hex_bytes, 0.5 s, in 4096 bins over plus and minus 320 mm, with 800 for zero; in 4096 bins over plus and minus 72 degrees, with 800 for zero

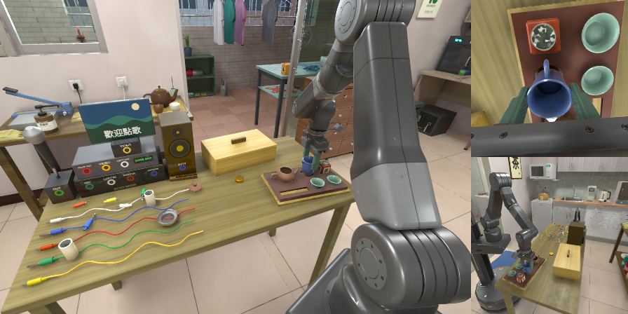R 301 494 740, 0 100 0, 25 0 -97, 56. Base. Camera 574, 1 54 84, 100 -1 0

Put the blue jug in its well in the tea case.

8037FD88A8007F97F8894800800800
